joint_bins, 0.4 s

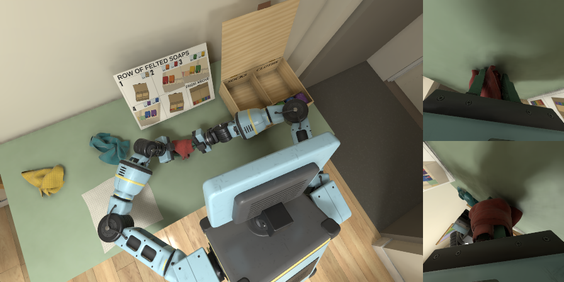R joints 131 24 -121 103 51 1 167, 525 72 865, 20 87 -46, -66 -23 -72, 4. L joints 103 39 -73 91 -74 73 -57, 533 99 840, -14 -59 -79, 97 -23 0, 36. Torso joints 338. Base. Camera 268 181 1868, 21 -23 -95, -49 -87 10

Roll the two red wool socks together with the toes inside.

130 129 127 129 128 129 128 12 128 128 128 128 128 128 128 83 128 128 128 128
